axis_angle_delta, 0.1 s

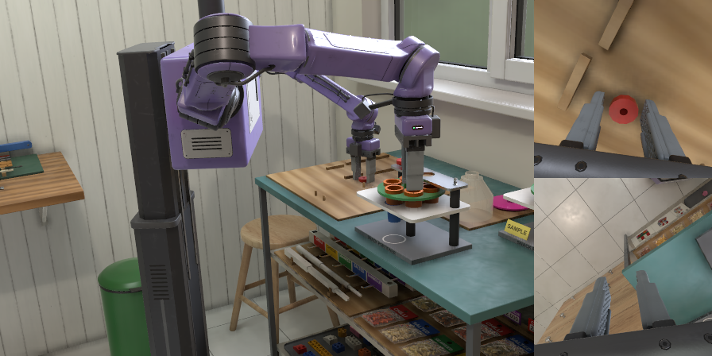R 455 -355 266, 0 -1 -100, -6 100 0, 32. L 399 435 24, 0 0 -100, 75 -66 0, 43. Base. Camera 324 -1486 634, -11 95 -30, 99 10 -7

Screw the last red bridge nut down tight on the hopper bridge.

right position: 0.0 0.0 0.0
left position: 0.0 0.0 0.0; gripper: 0.0
base: 0.0 0.0 0.0
